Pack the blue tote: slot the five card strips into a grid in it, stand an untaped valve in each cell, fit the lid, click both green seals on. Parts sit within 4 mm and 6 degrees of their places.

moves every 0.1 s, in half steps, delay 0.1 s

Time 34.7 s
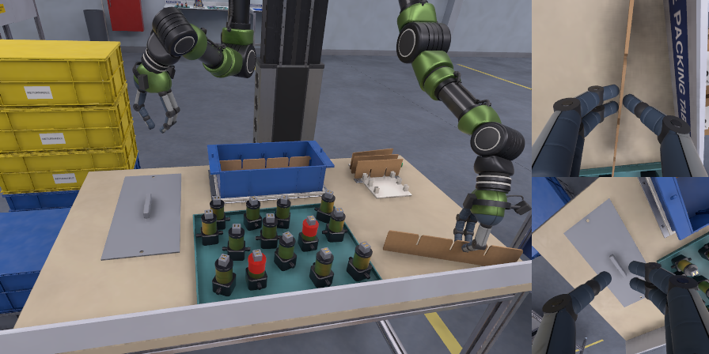C531 R437582448500600500596500473021t500480646i512518646m488518646e482555520 L622623392502600508482508402003t500511645i512491647m488492647e607531482

Lt500499499i500501499m500502499
Lt500494497i500504498m500506497
Lt500489494i500507496m500509495
Lt500488494i500508496
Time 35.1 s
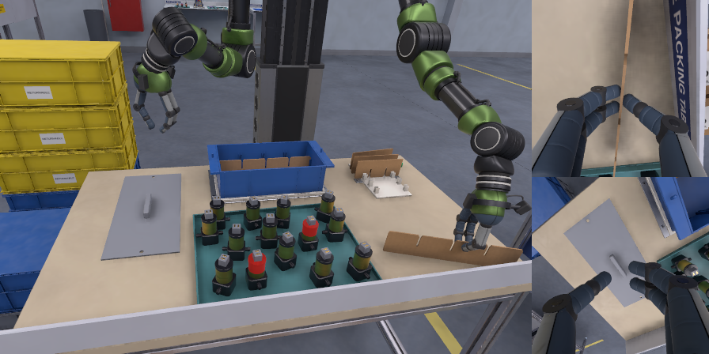C531 R437582449500600500596500473021t500480646i512518646m488518646e482555520 L622623392502600508482508402000t500510645i512493646m488494647e607531482

L499486502t500489495i500509496m500509496
L499466502
L499436504500502500500
L496406507500506500500
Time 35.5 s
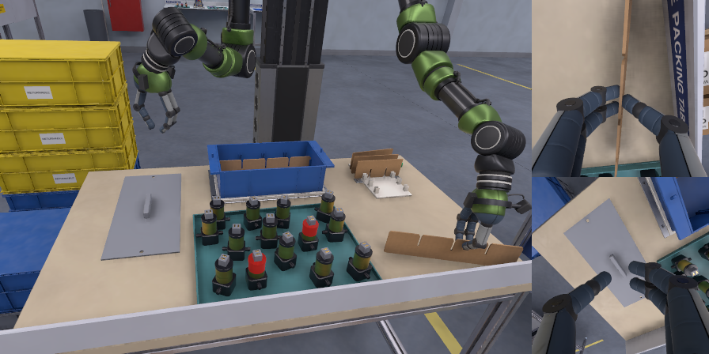C531 R437582448500600500596500473021t500480646i512518646m488518646e482555520 L622621392502600508482508402000t500509644i512493646m488494646e606532483

L488390513500522500500
L473392524500544500500
L460414533500566500500
L450442538500580500500
